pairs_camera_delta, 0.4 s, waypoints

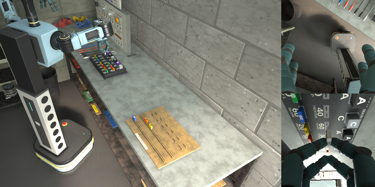R -287 -343 1770, 24 94 25, 87 -32 37, 1, tips 18 -7 130, 19 10 131, -19 4 130, -19 -5 130. L -726 -682 1741, -1 78 63, 86 32 -39, 112, tips 19 66 131, 19 -66 131, -19 -66 131, -19 66 131. Base. Camera 1828, 1 -78 -63

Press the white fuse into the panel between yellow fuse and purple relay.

R: position x=-46 y=-36 z=+67 rotation rx=+1.0 ry=-0.2 rz=-0.7 grip=-1 thumb thumb_x=+0 thumb_y=+29 thumb_z=-19 index index_x=+1 index_y=-44 index_z=-40 middle middle_x=+0 middle_y=-39 middle_z=-37 ring ring_x=+0 ring_y=+39 ring_z=-36 | L: position x=+0 y=+0 z=+0 | base forward=+0 left=+0 turn_left=+0.0
